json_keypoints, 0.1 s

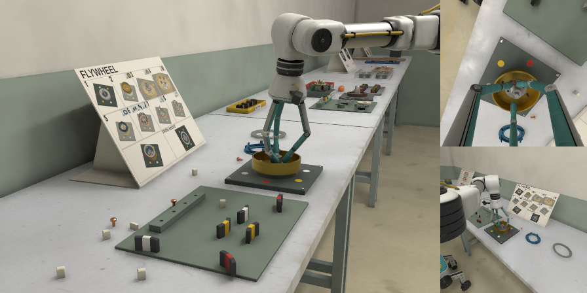R 497 -400 48, 9 -9 -99, 100 0 9, 33, tips 0 -9 199, 12 7 199, -40 23 200. Base. Camera 207 598 356, 39 -88 -26, -91 -41 0
{"arm": {"points": [486.5, -389.2, 167.0, 470.9, -399.7, 45.5, 523.6, -399.5, 50.3], "thumb": [0.0, -8.9, 199.5], "index": [11.6, 6.8, 199.5], "middle": [-40.1, 23.1, 199.7]}, "base": [0.0, 0.0, 0.000]}

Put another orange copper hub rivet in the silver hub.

{"arm": {"points": [486.5, -388.8, 168.6, 469.2, -399.4, 47.0, 525.4, -399.1, 52.1], "thumb": [0.0, -11.4, 199.0], "index": [15.3, 8.7, 199.5], "middle": [-39.9, 22.9, 199.7]}, "base": [0.0, -0.1, 0.000]}
